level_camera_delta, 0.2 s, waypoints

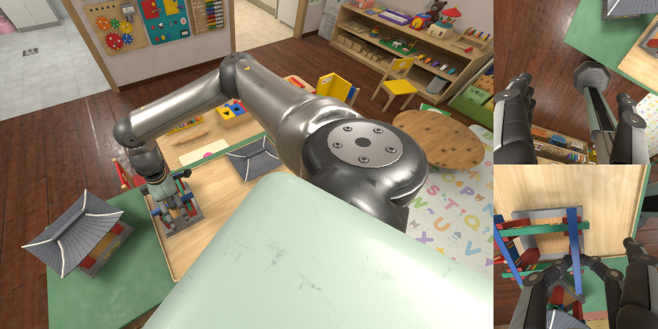R -255 664 330, 3 100 -5, 51 -5 -86, 6, tips 0 -12 144, 23 79 145, 0 11 146, -23 89 140. L -440 393 -94, 0 100 0, 57 0 82, 126, tips 0 76 145, 23 -74 147, 0 -74 147, -23 -74 147. Base. Head -55 53. Camera 835, 0 80 60, 100 0 0

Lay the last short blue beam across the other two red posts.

R500509501500500500494t500518491i500500500m500473485r500500500 L500500500500500500500 B500500500 E501500
